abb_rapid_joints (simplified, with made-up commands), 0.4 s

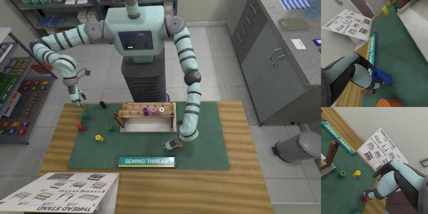R joints 56 82 -40 127 93 -92 87, 448 -271 267, -1 0 -100, 100 1 -1, 25, tips 13 13 104, 12 65 105, 5 36 62. L joints 64 30 -45 36 112 -70 -39, 635 186 60, 0 0 -100, -50 87 0, 14, tips 13 -21 104, 13 -57 106, 6 -37 56. Torso joints 329. Base. Camera 830 178 913, -48 -5 -88, -1 100 -5
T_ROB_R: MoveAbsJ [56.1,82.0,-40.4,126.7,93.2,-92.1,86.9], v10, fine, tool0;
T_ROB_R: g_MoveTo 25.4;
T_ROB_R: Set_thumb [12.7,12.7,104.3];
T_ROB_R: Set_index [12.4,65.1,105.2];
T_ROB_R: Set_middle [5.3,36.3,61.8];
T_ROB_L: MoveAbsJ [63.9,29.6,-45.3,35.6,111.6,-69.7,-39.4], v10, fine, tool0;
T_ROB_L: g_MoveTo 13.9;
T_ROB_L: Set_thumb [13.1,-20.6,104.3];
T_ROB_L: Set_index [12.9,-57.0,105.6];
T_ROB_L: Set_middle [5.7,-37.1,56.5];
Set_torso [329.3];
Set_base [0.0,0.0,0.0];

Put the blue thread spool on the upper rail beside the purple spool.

T_ROB_R: MoveAbsJ [56.0,82.0,-40.4,126.8,93.2,-92.1,86.9], v10, fine, tool0;
T_ROB_R: g_MoveTo 25.8;
T_ROB_R: Set_thumb [12.8,12.5,104.3];
T_ROB_R: Set_middle [5.3,36.3,61.9];
T_ROB_L: MoveAbsJ [65.3,37.6,-46.6,52.4,110.2,-73.4,-22.2], v200, fine, tool0;
T_ROB_L: g_MoveTo 0.0;
T_ROB_L: Set_thumb [13.3,-28.6,102.7];
T_ROB_L: Set_index [14.2,-47.1,103.1];
T_ROB_L: Set_middle [5.7,-37.1,54.1];
